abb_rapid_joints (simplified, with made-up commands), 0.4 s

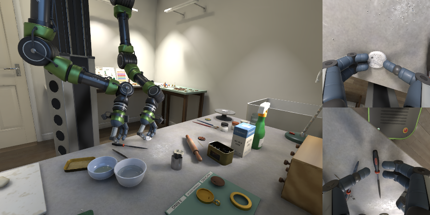R joints -36 -17 87 -34 -92 -56, 281 -152 23, 0 0 -100, -14 99 0, 24, tips 0 -21 129, 12 20 131, -12 20 131. L joints -31 3 64 44 -62 87, 369 -29 2, 0 0 -100, -24 -97 0, 29, tips 0 23 128, 12 -23 131, -12 -23 130. Torso joints 775. Base. Camera 642 -701 360, -28 93 -25, 95 30 5
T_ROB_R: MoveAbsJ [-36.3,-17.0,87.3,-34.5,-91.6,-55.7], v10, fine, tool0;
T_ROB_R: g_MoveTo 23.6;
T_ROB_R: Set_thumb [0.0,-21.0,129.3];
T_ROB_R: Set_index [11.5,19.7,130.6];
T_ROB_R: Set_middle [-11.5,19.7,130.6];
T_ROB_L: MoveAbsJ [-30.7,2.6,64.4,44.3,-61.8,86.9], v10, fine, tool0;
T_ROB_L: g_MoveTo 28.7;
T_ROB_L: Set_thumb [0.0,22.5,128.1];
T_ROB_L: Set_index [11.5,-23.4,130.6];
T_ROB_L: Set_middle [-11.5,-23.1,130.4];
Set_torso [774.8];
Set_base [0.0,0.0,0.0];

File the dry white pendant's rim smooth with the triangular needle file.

T_ROB_R: MoveAbsJ [-36.3,-15.5,82.2,-34.5,-88.6,-53.7], v60, fine, tool0;
T_ROB_R: g_MoveTo 24.0;
T_ROB_R: Set_thumb [0.0,-21.2,129.4];
T_ROB_R: Set_index [11.5,20.0,130.7];
T_ROB_R: Set_middle [-11.5,20.0,130.7];
T_ROB_L: MoveAbsJ [-30.7,2.6,64.2,44.2,-61.7,86.8], v10, fine, tool0;
T_ROB_L: g_MoveTo 13.7;
T_ROB_L: Set_thumb [0.0,11.5,123.1];
T_ROB_L: Set_index [11.5,-13.4,126.6];
T_ROB_L: Set_middle [-11.5,-13.1,126.4];
Set_base [-0.2,0.0,0.0];
